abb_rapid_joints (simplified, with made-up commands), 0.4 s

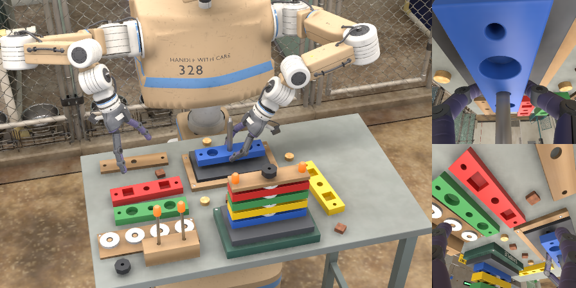R joints 126 65 -100 132 -72 18 18, 348 -271 993, 23 33 -91, -82 57 0, 126, tips 0 -74 146, 0 74 147. L joints 105 25 -106 120 -39 2 6, 319 4 916, -1 -59 -81, 100 -1 -1, 43, tips 0 29 145, 0 -30 146. Torso joints 446. Base. Camera 1748 -357 2168, -75 17 -64, 22 97 -1
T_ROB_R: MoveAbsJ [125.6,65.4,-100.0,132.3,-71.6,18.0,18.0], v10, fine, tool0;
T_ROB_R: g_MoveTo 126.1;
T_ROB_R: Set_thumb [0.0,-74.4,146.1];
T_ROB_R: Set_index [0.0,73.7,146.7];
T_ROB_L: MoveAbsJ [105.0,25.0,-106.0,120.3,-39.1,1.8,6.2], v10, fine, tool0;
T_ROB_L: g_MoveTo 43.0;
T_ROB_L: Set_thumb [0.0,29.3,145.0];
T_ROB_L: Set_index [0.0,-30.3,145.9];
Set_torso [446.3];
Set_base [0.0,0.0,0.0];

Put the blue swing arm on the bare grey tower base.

T_ROB_R: Set_index [0.0,73.6,146.8];
T_ROB_L: MoveAbsJ [102.8,24.8,-107.0,119.8,-38.4,-0.3,4.4], v40, fine, tool0;
T_ROB_L: g_MoveTo 28.1;
T_ROB_L: Set_thumb [0.0,1.2,134.9];
T_ROB_L: Set_index [0.0,13.7,124.9];
Set_base [0.3,0.2,0.0];
